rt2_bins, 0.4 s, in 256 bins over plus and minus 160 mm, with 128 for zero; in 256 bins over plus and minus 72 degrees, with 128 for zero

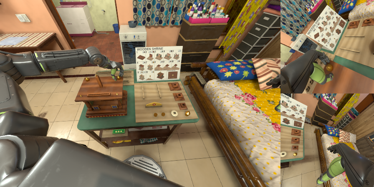R 410 -320 1182, 0 0 -100, 96 -26 0, 96, tips 15 -12 123, 21 106 124, 4 106 125, -13 107 122, -28 104 102. L 535 325 982, -1 0 -100, -97 24 1, 38, tips 15 -21 124, 24 -73 125, 6 -73 125, -10 -40 66, -21 -39 59. Base. Head 18 50. Camera 96 24 1417, 61 20 -77, 31 -95 0

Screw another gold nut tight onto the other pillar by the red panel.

0 128 128 128 128 128 128 0 128 128 128 128 128 128 128 128 128 128 128 128 128 128 128 128 128 128 128 128 193 155 128 128 128 128 128 128 128 128 128 128 128 128 128 128 128 128 128 128 128 128
